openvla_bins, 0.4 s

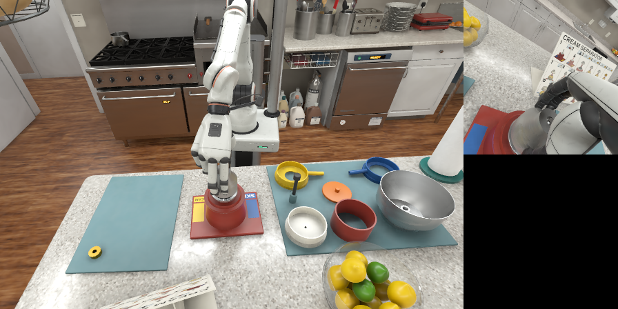R -24 72 770, 3 78 63, -18 62 -76, 75, tips 21 17 177, 34 113 178, 9 114 178, -15 61 80, -31 59 72. Base. Camera 1653, -3 -77 -64

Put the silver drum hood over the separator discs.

129 135 134 128 128 128 114 128 128 128 128 128 128 128 128 128 128 128 128 128 128 128 128 128 128
